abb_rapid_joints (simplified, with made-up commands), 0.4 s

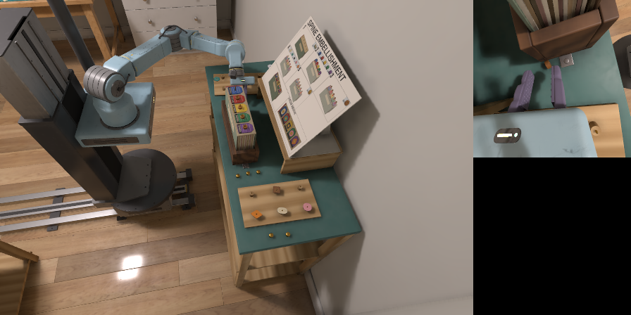R joints -60 95 -96 98 -101 -82 81, 574 27 846, 0 -73 -68, -100 0 0, 30. Torso joints 457. Base. Camera 459 -832 1670, 8 55 -83, 99 -9 4
MoveAbsJ [-60.2,94.7,-96.5,97.9,-101.2,-82.1,81.2], v10, fine, tool0;
g_MoveTo 30.3;
Set_torso [456.9];
Set_base [0.0,0.0,0.0];

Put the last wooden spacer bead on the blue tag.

MoveAbsJ [-61.6,97.4,-96.9,100.6,-100.3,-76.9,74.8], v30, fine, tool0;
g_MoveTo 21.3;
Set_base [0.1,0.0,0.0];
